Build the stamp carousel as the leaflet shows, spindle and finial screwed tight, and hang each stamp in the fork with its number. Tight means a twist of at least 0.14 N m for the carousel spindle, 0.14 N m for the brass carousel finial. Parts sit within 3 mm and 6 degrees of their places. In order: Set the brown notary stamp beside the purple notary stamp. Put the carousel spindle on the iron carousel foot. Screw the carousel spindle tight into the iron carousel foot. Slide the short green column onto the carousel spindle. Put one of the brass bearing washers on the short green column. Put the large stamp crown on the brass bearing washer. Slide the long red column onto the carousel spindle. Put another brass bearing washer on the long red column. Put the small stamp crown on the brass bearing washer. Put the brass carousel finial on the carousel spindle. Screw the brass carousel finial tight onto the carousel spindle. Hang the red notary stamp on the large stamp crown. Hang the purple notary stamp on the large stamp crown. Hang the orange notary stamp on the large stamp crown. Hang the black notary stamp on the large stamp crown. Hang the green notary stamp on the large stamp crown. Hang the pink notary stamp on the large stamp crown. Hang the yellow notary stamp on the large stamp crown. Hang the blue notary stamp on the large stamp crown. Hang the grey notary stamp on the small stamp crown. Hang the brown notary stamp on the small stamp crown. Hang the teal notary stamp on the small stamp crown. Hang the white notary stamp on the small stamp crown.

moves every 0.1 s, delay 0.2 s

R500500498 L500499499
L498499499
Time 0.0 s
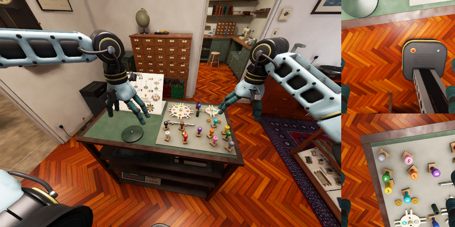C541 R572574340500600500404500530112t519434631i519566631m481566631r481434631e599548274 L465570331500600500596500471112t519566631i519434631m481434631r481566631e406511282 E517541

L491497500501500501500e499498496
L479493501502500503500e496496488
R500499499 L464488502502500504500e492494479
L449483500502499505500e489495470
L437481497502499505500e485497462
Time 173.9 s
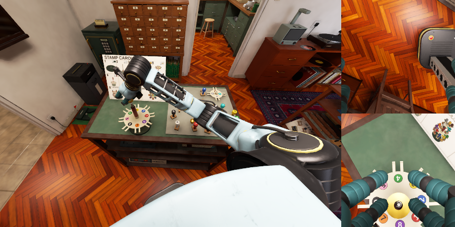C553 R453595348453582533557500582021t519482631i519518631m481520631r481480631e542591317 L377556237500600500590500544112t519566631i519434631m481434631r481566631e410514169 E474552

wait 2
R501502499501500500500
R501504499
R502507499m500485495r500515495
R502509500
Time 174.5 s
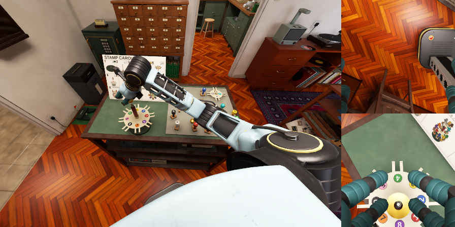C553 R453595348453582533557500582021t519482631i519518631m481520631r481481631e542592317 L377556237500600500590500544112t519566631i519434631m481434631r481566631e410514169 E474552

R502510500
R501511500
R501511499
R501511499m500485494r500515494
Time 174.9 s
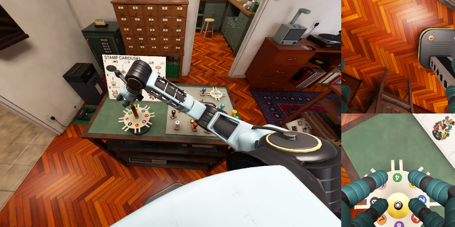C553 R453599348453582533558500582021t519482631i519518631m481519631r481481631e543593316 L377556237500600500590500544112t519566631i519434631m481434631r481566631e409514169 E474552

R501511499
R502512499m500484494r500516494
R502512499
R502511500t500494500i500506500m500491495r500510495
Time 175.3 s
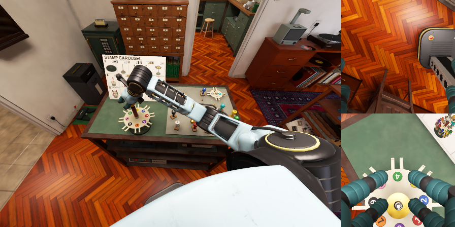C553 R453603348453582533557500582021t519482631i519518631m481519631r481481631e544595315 L377556237500600500590500544112t519566631i519434631m481434631r481566631e410514169 E474552

R501507500t500488500i500512500m500498497r500502497
Rm500500497r500500497
Rm500502498r500498498
R502500499m500503499r500497499
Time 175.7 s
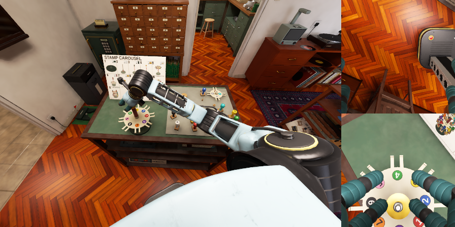C553 R453606348453582533557500582035t519474631i519525631m481520630r481480630e545596314 L377556237500600500590500544112t519566631i519434631m481434631r481566631e409514169 E474552

Rm500504500r500496500
Rm500506502r500493502
Rm500507502r500493502
Rm500506502r500494502
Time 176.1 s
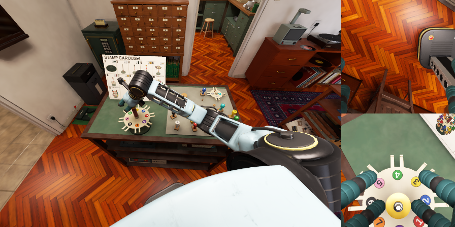C553 R453606348453582533557500582044t519470631i519530631m481523629r481477629e546596314 L377556237500600500590500544112t519566631i519434631m481434631r481566631e409514169 E474552

hold
hold
R509496494
R517493489e513501502
R523490485
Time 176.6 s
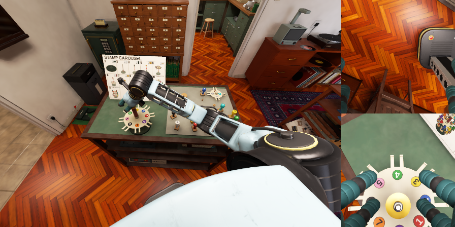C553 R453607348453582533557500582044t519470631i519530631m481530631r481470631e546596314 L377556237500600500590500544112t519566631i519434631m481434631r481566631e409514169 E474552

R525489483
R525488483
R524487484t500504500i500496500m500497500r500503500
R525482492500501499500i500495499m500495499r500505499
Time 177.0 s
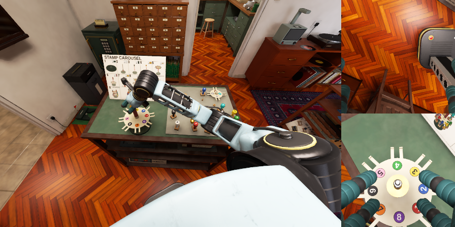C553 R459604344453581534558500582044t519470631i519530631m481530631r481470631e551597314 L377556237500600500590500544112t519566631i519434631m481434631r481566631e409514169 E474552

R528479502500503500500i500497500m500497500r500503500
R540488517500507501500t500503499i500495499m500495499r500506499
R555503530501510501500t500501500i500500501m500500501r500500501
R566514538501512501500e558501487
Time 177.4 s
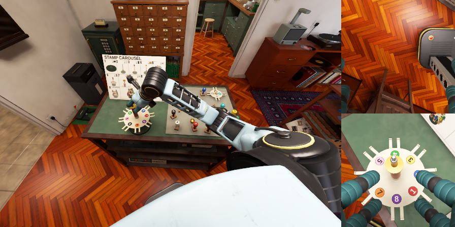C553 R468598341453581534558499581038t519473631i519527631m481527630r481473631e556597314 L377556238500600500590500544112t519566631i519434631m481434631r481566631e409514169 E474552

R570518541502512501500e562498483
R570519542502513502500t500499500r500499500e560495480
R570519542503513501500
R569519542503513501500
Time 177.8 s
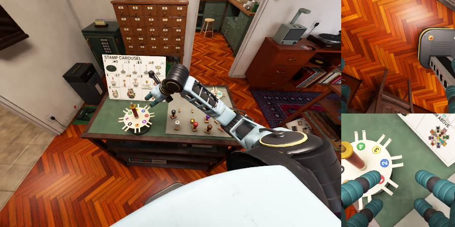C553 R487601353456580541568500573036t519474631i519527631m481527631r481474631e573598310 L377556238500600500590500544112t519566631i519434631m481434631r481566631e409514169 E474552

R569519542503513501500
R570520542502513501500
R570519541503513501500
R570520541503513501500
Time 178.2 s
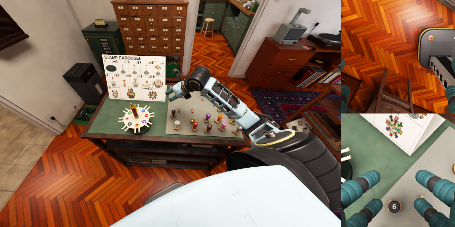C553 R508606366460578548577500564038t519473631i519527632m481527631r481473631e591595302 L377556238500600500590500544112t519566631i519434631m481434631r481566631e409514169 E474552

R569520541503513501500
R569520542503514501500e513494488
R570520541503514500500
R570520541503514500500
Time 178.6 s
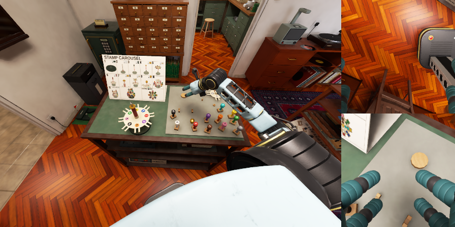C553 R534614382467576556586500551038t519473631i519527632m481527631r481473631e600592295 L377556238500600500590500544112t519566631i519434631m481434631r481566631e409514169 E474552

R570520541503513500500
R569520541503513500500
R569520541503514500500
R568521540503514500500
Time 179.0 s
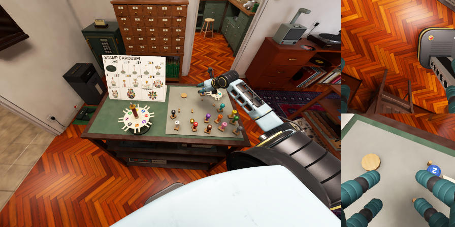C553 R558621397475574563593500537038t519473631i519527632m481527631r481473631e602591293 L377556238500600500590500544112t519566631i519434631m481434631r481566631e409514169 E474552

R565521538503513500500
R553521531502511500500
R537520521502508500500
R520515511
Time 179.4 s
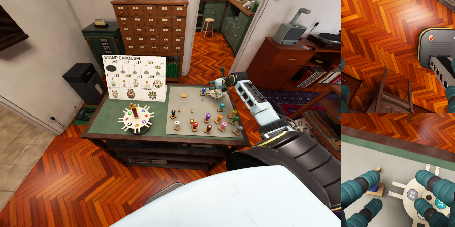C553 R581628412484572568597500523038t519473631i519527632m481527631r481473631e599591298 L377556238500600500590500544112t519566631i519434631m481434631r481566631e409514169 E474552

hold
hold
hold
hold
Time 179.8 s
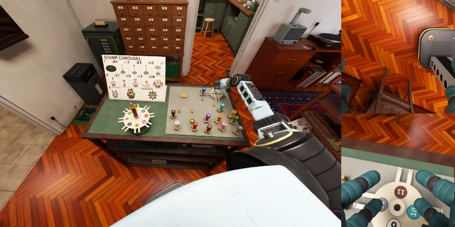C553 R591633417489571570599500516038t519473631i519527632m481527631r481473631e595590302 L377556238500600500590500544112t519566631i519434631m481434631r481566631e409514169 E474552

hold
hold
hold
R498499499
hold
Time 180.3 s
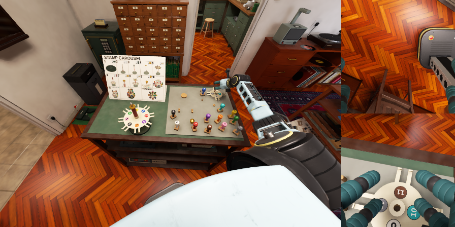C553 R591634417489571570599500516038t519473631i519527632m481527631r481473631e595591302 L377556238500600500590500544112t519566631i519434631m481434631r481566631e409514169 E474552

hold
hold
hold
R500506498
R500514498
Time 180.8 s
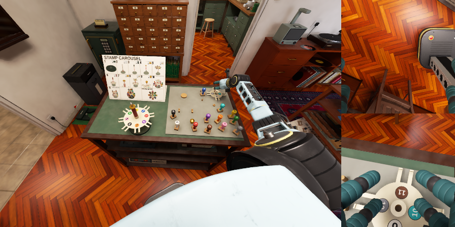C553 R591633417489571570599500516038t519473631i519527632m481527631r481473631e595591302 L377556238500600500590500544112t519566631i519434631m481434631r481566631e409514169 E474552

R500521498
R500523498
R501520498
R500516498
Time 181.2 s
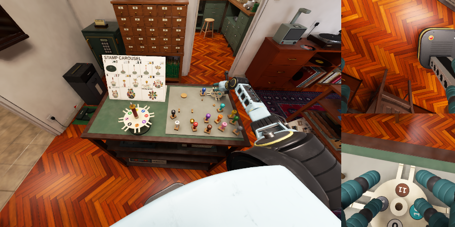C553 R591638417489571570599500516038t519473631i519527632m481527631r481473631e594592303 L377556238500600500590500544112t519566631i519434631m481434631r481566631e409514169 E474552

R500510499
R500504499
hold
Rt500506500i500493500m500493500r500506500
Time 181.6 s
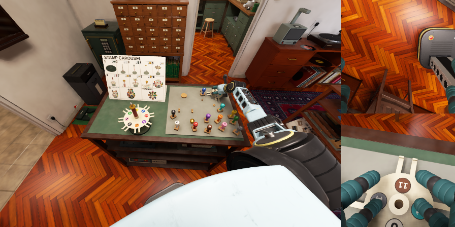C553 R591644417489571570599500516038t519473631i519527632m481527631r481473631e592593303 L377556238500600500590500544112t519566631i519434631m481434631r481566631e409514169 E474552

Rt500512500i500487500m500487500r500512500
Rr500512500
Rt500502500i500495499m500496499r500504499
Rt500503499i500493497m500492497r500507498
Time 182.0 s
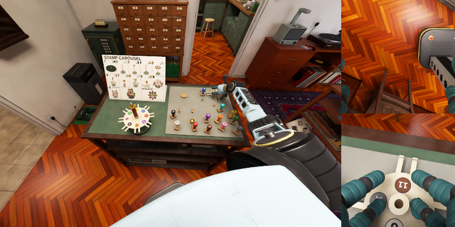C553 R591644417489571570599500516023t519480631i519520632m481520632r481480631e592593303 L377556238500600500590500544112t519566631i519434631m481434631r481566631e409514169 E474552

Rt500503498i500492496m500490496r500509496
Rt500506498i500491496m500488496r500511496
Ri500494498
Rr500510497
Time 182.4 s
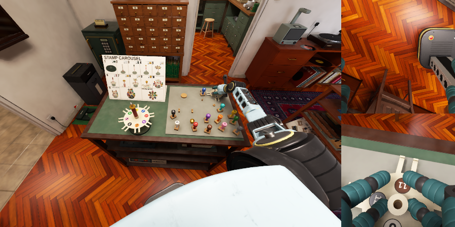C553 R591644417489571570599500516010t519485630i519511629m481517631r481482631e591593303 L377556238500600500590500544112t519566631i519434631m481434631r481566631e409514169 E474552

hold
hold
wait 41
R500490499e506496499
R500479499
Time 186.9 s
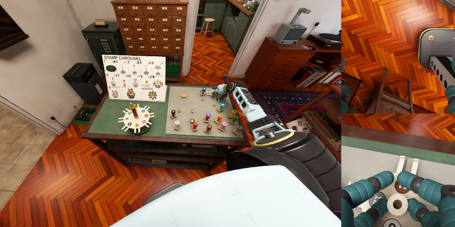C553 R591644417489571570599500516003t519488629i519507628m481516631r481482631e592593303 L377556238500600500590500544112t519566631i519434631m481434631r481566631e409514169 E474552

R501467499
R500459498
R496451497
R488448493500498500500
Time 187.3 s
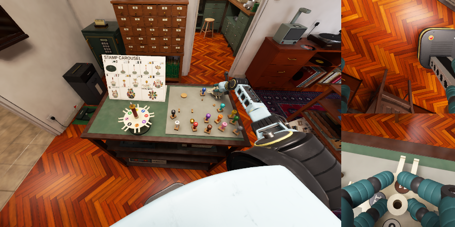C553 R591637417489571570599499516003t519488629i519507628m481516631r481482631e594592302 L377556237500600500590500544112t519566631i519434631m481434631r481566631e409514169 E474552

R470453485500495500500
R452461476500493500500
R438471468500491501500e511500487
R432476465500489501500
